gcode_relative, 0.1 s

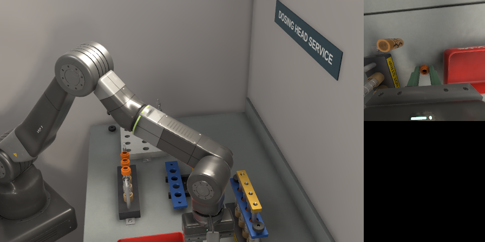R 261 -587 14, 0 1 -100, -83 56 0, 24. Camera -255 -1082 809, 58 64 -51, 73 -68 -2

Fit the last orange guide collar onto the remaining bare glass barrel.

G91 G1 X0.4 Y0.2 Z3.5 A0.0 B0.0 C0.0 S0.0
